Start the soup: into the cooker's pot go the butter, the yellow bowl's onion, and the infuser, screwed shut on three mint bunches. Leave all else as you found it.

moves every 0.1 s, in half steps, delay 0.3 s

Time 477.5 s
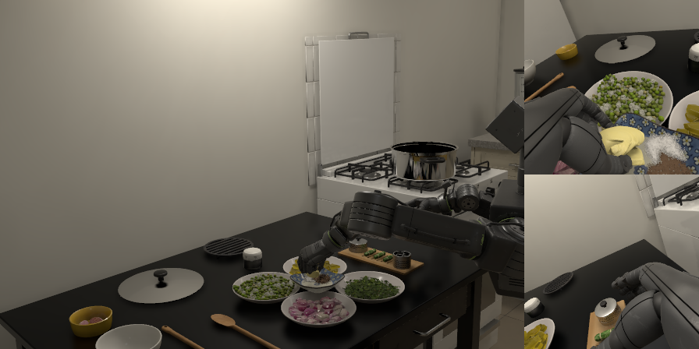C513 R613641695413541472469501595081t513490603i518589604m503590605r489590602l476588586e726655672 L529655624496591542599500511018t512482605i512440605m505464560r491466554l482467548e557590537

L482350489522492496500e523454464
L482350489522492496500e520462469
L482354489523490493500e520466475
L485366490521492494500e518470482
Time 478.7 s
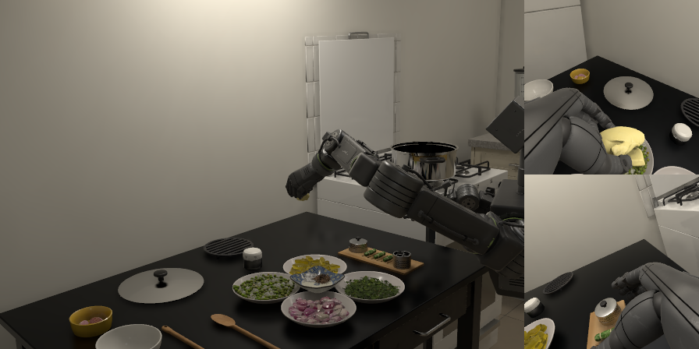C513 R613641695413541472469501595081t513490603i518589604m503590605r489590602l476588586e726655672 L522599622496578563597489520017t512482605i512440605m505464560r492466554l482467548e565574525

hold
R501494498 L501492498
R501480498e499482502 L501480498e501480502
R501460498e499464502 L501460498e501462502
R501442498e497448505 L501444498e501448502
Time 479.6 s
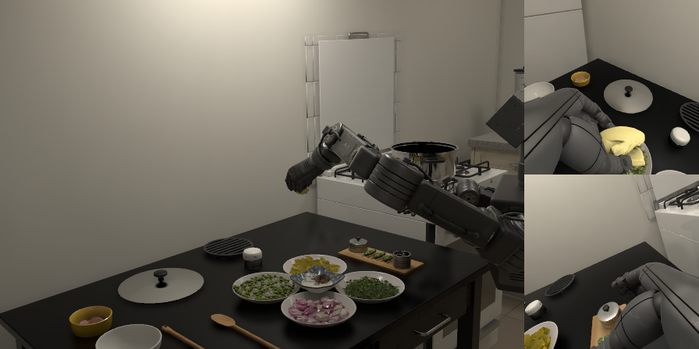C513 R613636695413541472469501595081t513490603i518589604m503590605r489590602l476588586e726650672 L522594622495577563597489520017t512482605i512440605m505464560r492466554l482467548e565569525

hold
hold
hold
hold
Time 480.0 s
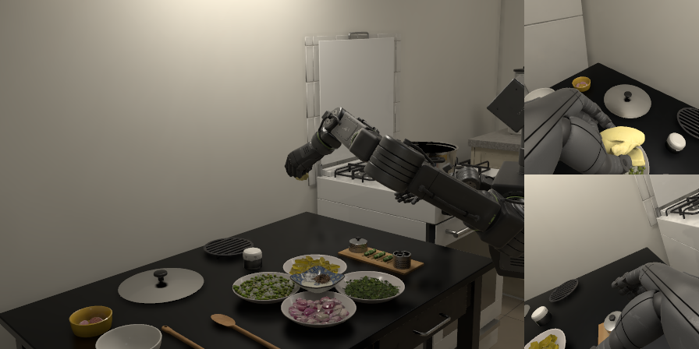C513 R613627695413541472469501595081t513490603i518589604m503590605r489590602l476588586e726641673 L522584622495577563597489520017t512482605i512440605m505464560r492466554l482467548e565560525

B502502503
B508510516
B518522534
B525533549
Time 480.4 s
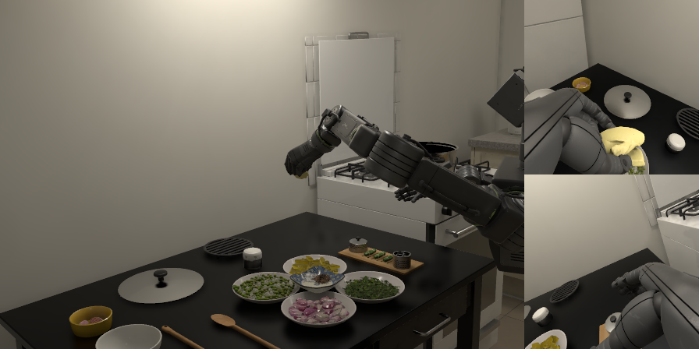C513 R613626695413541472469501595081t513490603i518589604m503590605r489590602l476588586e726639672 L522584622495577563597489520017t512482605i512440605m505464560r492466554l482467548e565558525

B528536554
B525532548
B517522532
R515498508 B508510515
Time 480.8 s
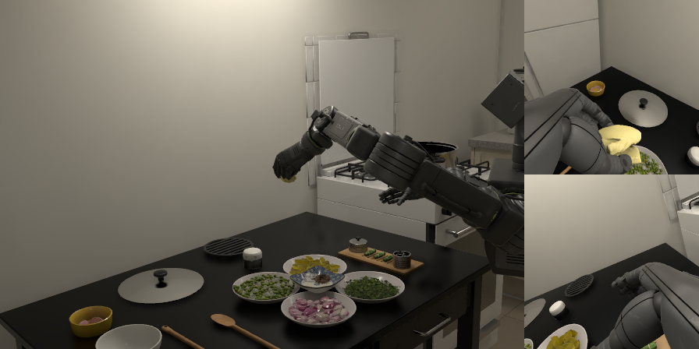C513 R594626686416541464461501592081t513490603i518589604m503590605r489590602l476588586e707639673 L510583605490577562595489529017t512482605i512440605m505464560r492466554l482467548e560558512

B509508516
B519516531
B530526547
B535530553
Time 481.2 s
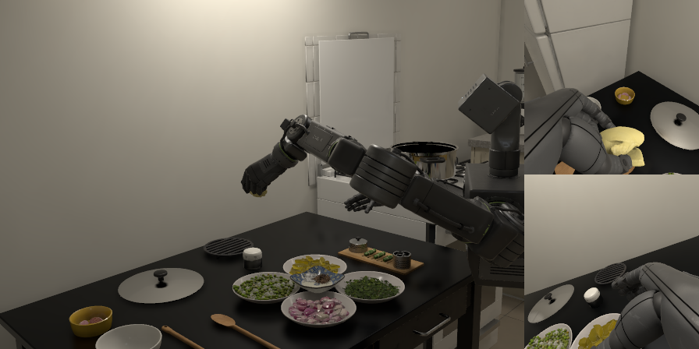C513 R569626670420542456452500588081t513490603i518589604m503590605r489590602l476588586e686639670 L494584581484577562592488538017t512482605i512440605m505464560r492466554l482467548e555558495

B532528549
B523520534
B511509517
B510506515
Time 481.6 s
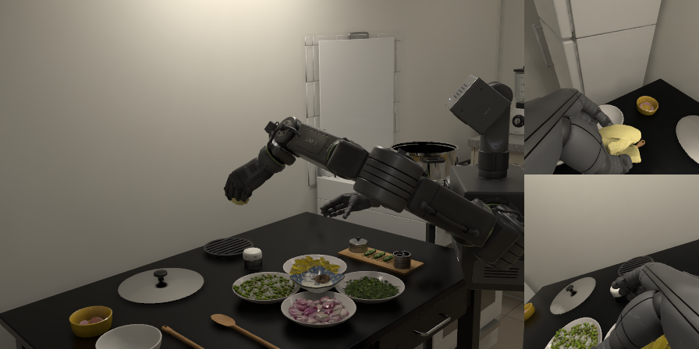C513 R545626655426541447442501581081t513490603i518589604m503590605r489590602l476588586e659639668 L480584558477577559586489549017t512482605i512440605m505464560r492466554l482467548e551558479

B520510528
B533518545
B540522553
B538522550
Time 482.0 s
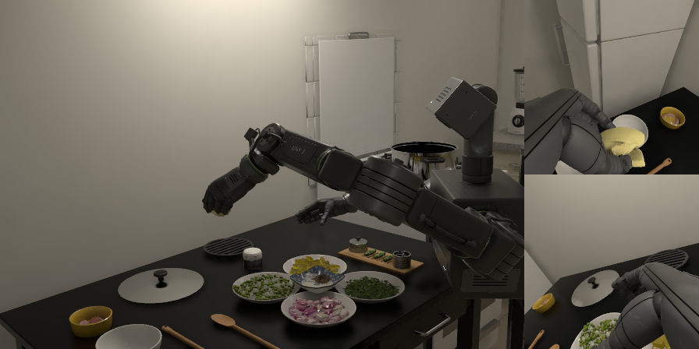C513 R531626643430541442436500577081t513490603i518589604m503590605r489590602l476588586e644639664 L474583542472577557583489555017t512482605i512440605m505464560r492466554l482467548e549558468

B528516537
B514508519
B509504513
B518505524
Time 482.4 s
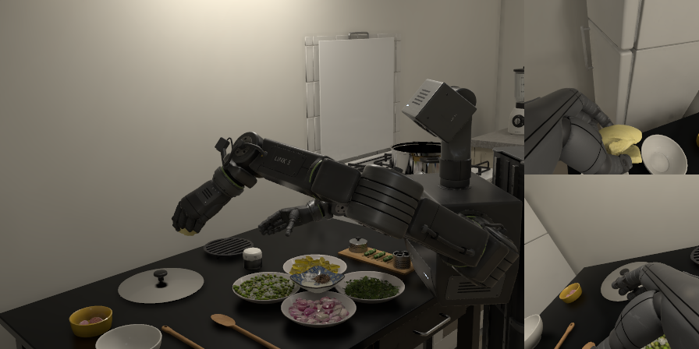C513 R501627621439542432426501567081t513490603i518589604m503590605r489590602l476588586e611639659 L458585512465577553574488566017t512482605i512440605m505464560r492466554l482467548e545558450

B532510541
B541513551
B542514551
B534511542
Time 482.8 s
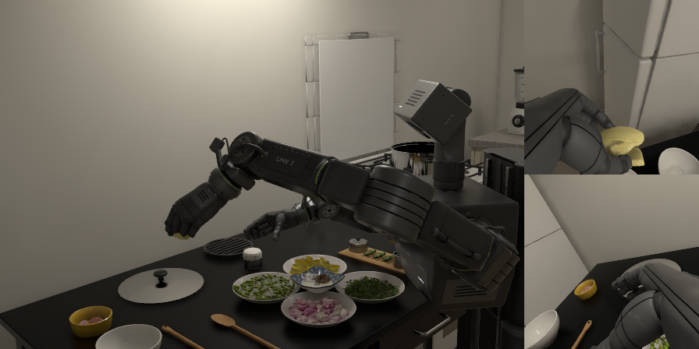C513 R493625612443540428422500562081t513490603i518589604m503590605r489590602l476588586e598639655 L459582501460577550570490571017t512482605i512440605m505464560r492466554l482467548e545558443

B520506525
hold
hold
hold
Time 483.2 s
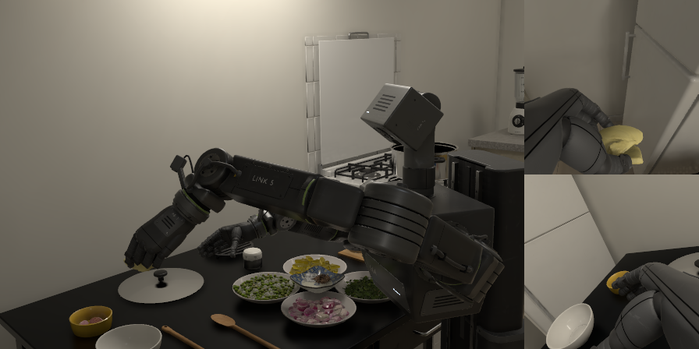C513 R465627585454542421414501551081t513490603i518589604m503590605r489590602l476588586e566639645 L446585470455577545559488580017t512482605i512440605m505464560r492466554l482467548e544558428

hold
hold
hold
hold
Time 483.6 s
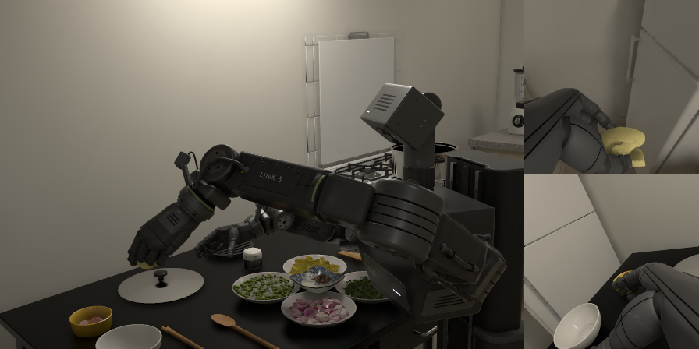C513 R465626585455541421413500550081t513490603i518589604m503590605r489590602l476588586e564639644 L449583470453577543558489581017t512482605i512440605m505464560r492466554l482467548e544558427

hold
hold
hold
hold
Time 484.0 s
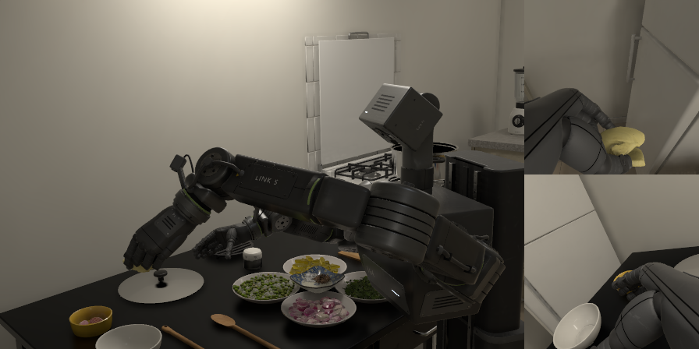C513 R464626584455541421413501549081t513490603i518589604m503590605r489590602l476588586e563639644 L447584469454577544558489581017t512482605i512440605m505464560r492466554l482467548e544558427

hold
hold
R478508502514498504500t500505501i500495501m500494500r500495500l500496502
R449518504531496507500t500511501i500489501m500489500r500489500l500492504
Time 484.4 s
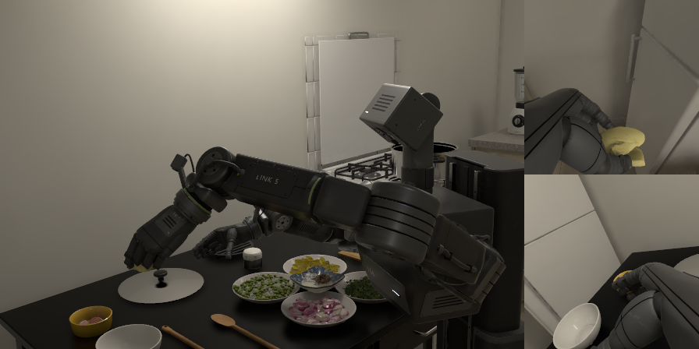C513 R464626584455541421413501549081t513490603i518589604m503590605r489590602l476588586e563639644 L447584469454577544558489581017t512482605i512440605m505464560r492466554l482467548e544558427

R411532509553494511500i500488501m500488500r500488500l500492504
R384542511567494516500t500512500i500488500m500488500r500488500l500494503
R366552512578492519500t500512500i500489500m500488500r500488500l501493503
R359554516585492521500t500513500i500489500m500488500r500488500l501491502
R358556521590492522500t500513500i500489500m500488500r500488500l500489501
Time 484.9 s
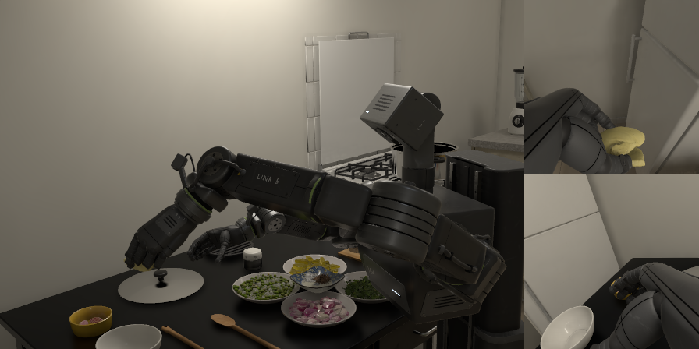C513 R457629585455550426412491547068t513499605i518579606m503580605r490580602l476581589e556635646 L447584469454577544558489581017t512482605i512440605m505464560r492466554l482467548e544558427

R357556523590494522500t500506500i500498500m500499500r500495500l500491500
R359554516587492520500t501518497i500492499m500496499r500495500l500492500
R365552508583492519500t500501500i500497500m500497500l500499500
R388544504569492515500t500506499i500494499m500496499l500497500
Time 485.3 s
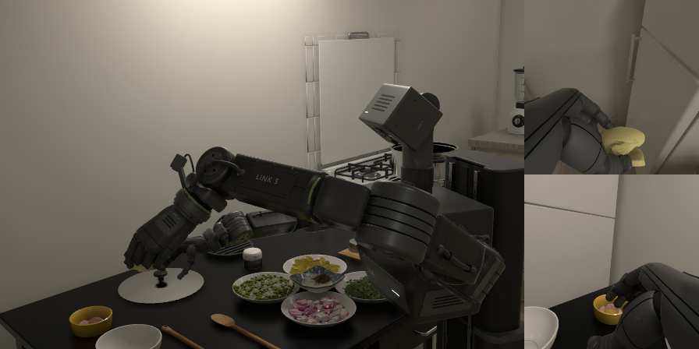C513 R434639588452573452413463532041t513513605i518566606m503566605r490566602l477571592e536624647 L447584469454577543558489581017t512482605i512440605m505464560r492466554l482467548e544558427

R417532501553494511500t501516495i500488497m500492498
R454518499531498507500t500497500i500501500m500499500
R479506498516500506500t500493501
R495500497i500507502
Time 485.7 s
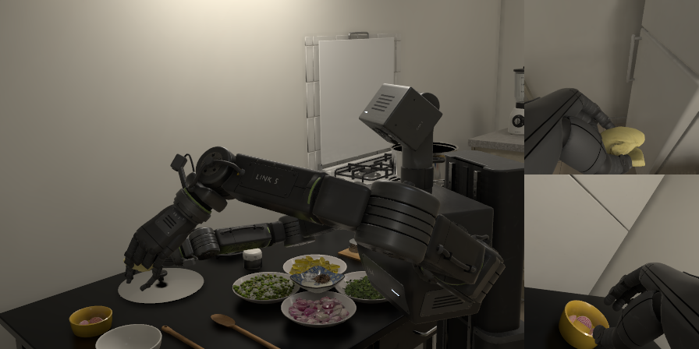C513 R411649592445582487417445506028t513521604i518560605m503562605r490561602l477565592e520631636 L447584469454577543558489581017t512482605i512440605m505464560r492466554l482467548e544558427

hold
hold
hold
hold
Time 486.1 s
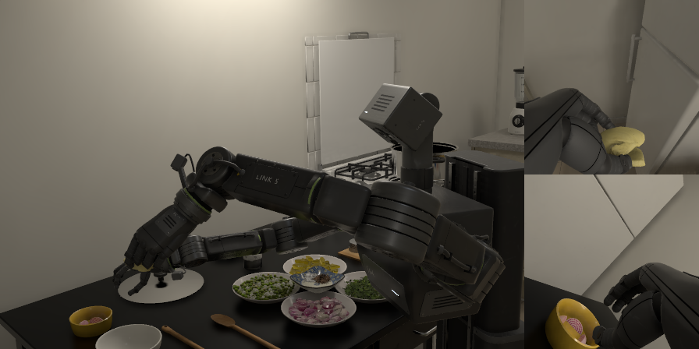C513 R405651592442581498419442497028t513520604i518560605m503560605r490561602l477563592e515633631 L447584469454577544558489581017t512482605i512440605m505464560r492466554l482467548e544558427

hold
R504496501
hold
hold
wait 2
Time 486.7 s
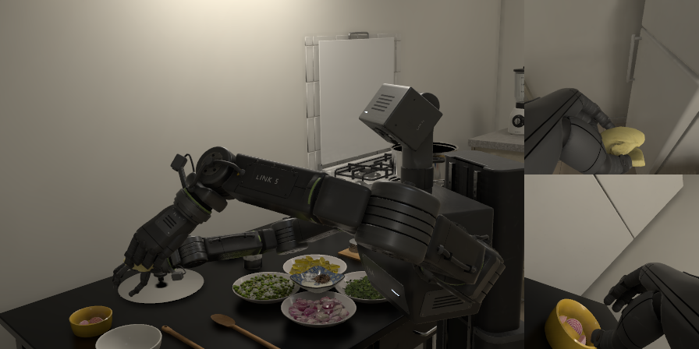C513 R405651592442581498419442497030t513518604i518561606m503561605r490561602l477563592e515634631 L447584469454577544558489581017t512482605i512440605m505464560r492466554l482467548e544558427

R490516493
R474534489500502500500
R457556481500504500500
R448566480500506500500
R452570479500506500500
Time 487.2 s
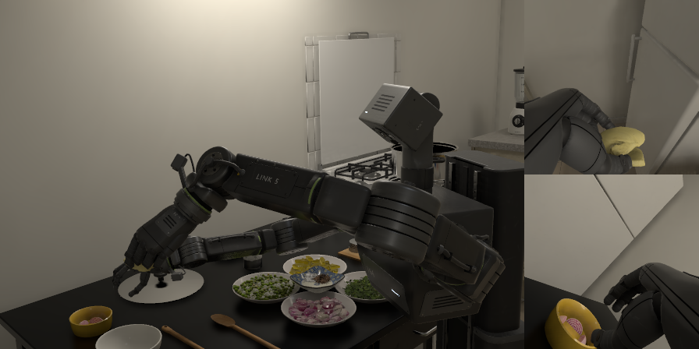C513 R404652592442581498419442497030t513518604i518561606m503561605r490561602l477563592e515634631 L447583469454577544558489581017t512482605i512440605m505464560r492466554l482467548e544558427

R461568482
R476558488
R488550493
R495542497501502502500
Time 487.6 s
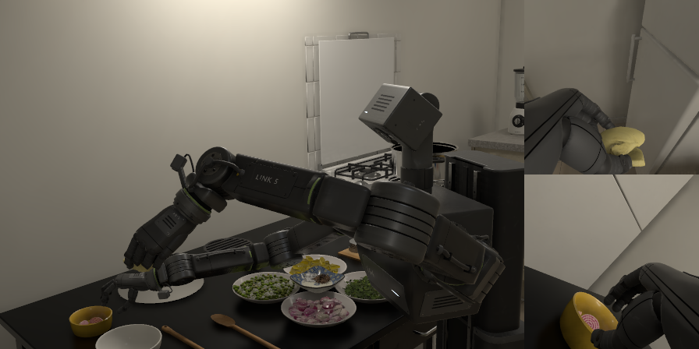C513 R396663589442581499419442500030t513518604i518561606m503561605r490561602l477563592e510640621 L447584469454577544558489581017t512482605i512440605m505464560r492466554l482467548e544558427

R498536499
R500524500
hold
hold
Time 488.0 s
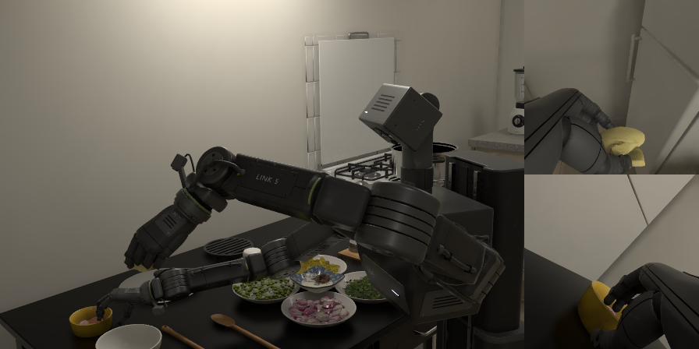C513 R393672588442581500419442500030t513518604i518561606m503561605r490561602l477563592e509643614 L447584469454577544558489581017t512482605i512440605m505464560r492466554l482467548e544558427

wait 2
Rt500504500i500494499m500496500r500495500l500495500
hold
Ri500494500m500496501r500495500
Rt500503500i500501500m500496500r500495500l500495500
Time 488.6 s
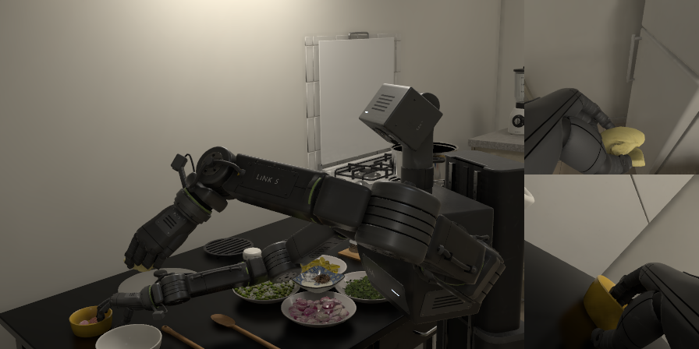C513 R393674588441581500419441501030t513518604i518561606m503561605r490561602l477563592e509645612 L447584469454577544558489581017t512482605i512440605m505464560r492466554l482467548e544558427

Rt500503500m500495500r500495500l500495500
Rm500494500r500495500l500495500
Rt500503500m500495500r500494500l500494500
R502498499t499503500m500495500r500494500l500499500
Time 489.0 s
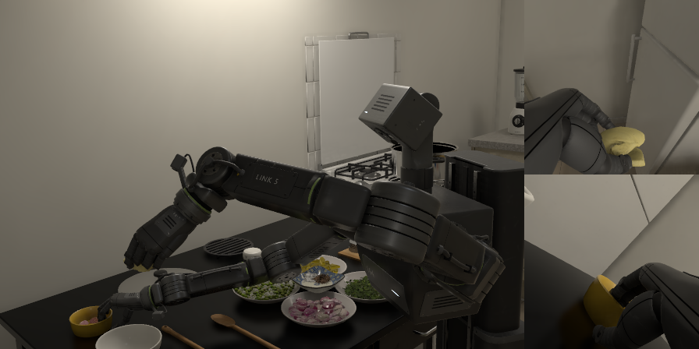C513 R393674588441581500419441501021t513522604i518556606m503556606r490555602l477558592e509645612 L447584469454577544558489581017t512482605i512440605m505464560r492466554l482467548e544558427

Rt499503500m500494499r500494500
Rt500503500m500495500r500494500
Rt500503500m500495500
Rt500503500m500495500
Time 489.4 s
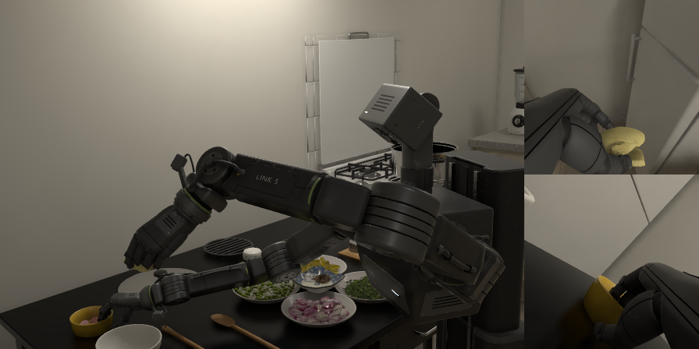C513 R393674588441581500419441500016t513526604i518558605m503550605r490548602l477552592e509645612 L447584469454577544558489581017t512482605i512440605m505464560r492466554l482467548e544558427

Rt500503500r500499499
Rt500503500m500499499
Rt500503500
Rt500500499m500499500r500502500l500499500
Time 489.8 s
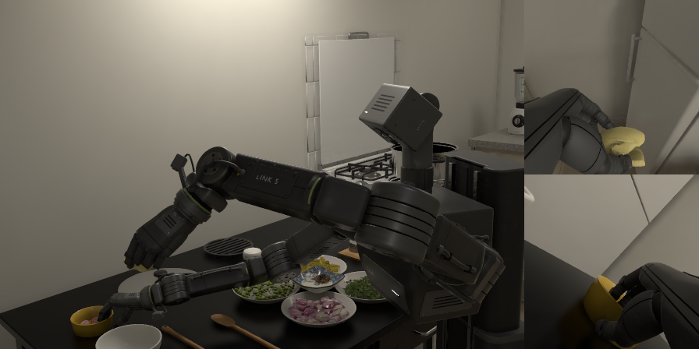C513 R393674588441581500419441500009t513529604i518558605m503544606r489543603l477553592e509645612 L447584469454577544558489581017t512482605i512440605m505464560r492466554l482467548e544558427

Rt501514495i500492498m500494498r500501500
Rt503524488i499486496m501491496r500500499l500498499
R502486499499500498500t502517494i500491498m501493497r500498499
R502464499t500513494m501492495
R502440499501500496500t499516492i500492497m500490494e485462527
R502422499500500494500t499519490i500489496m500489493r501498499e482454532
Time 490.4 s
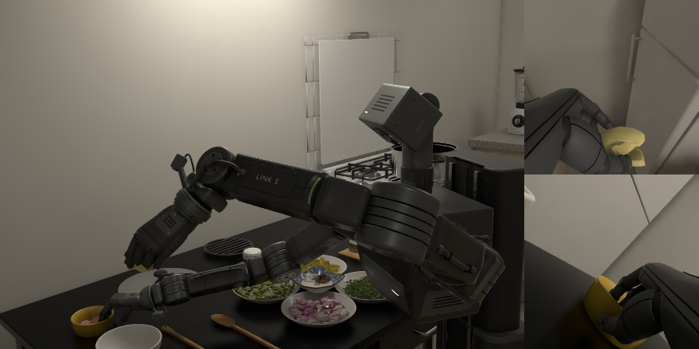C513 R393675588441581500419441500000t514535603i517554604m503543606r489544602l477552592e509645612 L447584469454577544558489581017t512482605i512440605m505464560r492466554l482467548e544558427

R504412499500498494500t499522488i499488495m502489493r501498499
R507408494500496492500t500524485i500486494m502488492r501497499
R515404481500490494500t499527483i499484494m500486492r500497499
R526400467502482493500m502487492
